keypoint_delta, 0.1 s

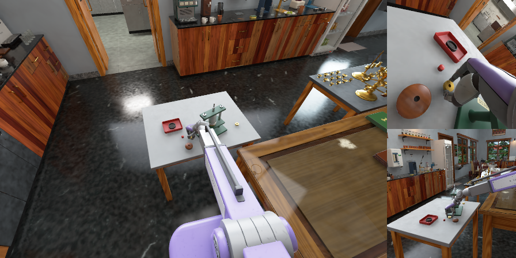R -21 898 709, 0 100 0, -56 0 83, 6, tips 15 28 122, 15 66 123, 7 33 80, -9 30 73, -17 31 63. Base. Head -12 49. Camera 920, 0 75 66, 100 0 0

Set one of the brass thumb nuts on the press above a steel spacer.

R500470500497501506504501495t501513496i502487497m500499496r500499496l500499496 B500500500
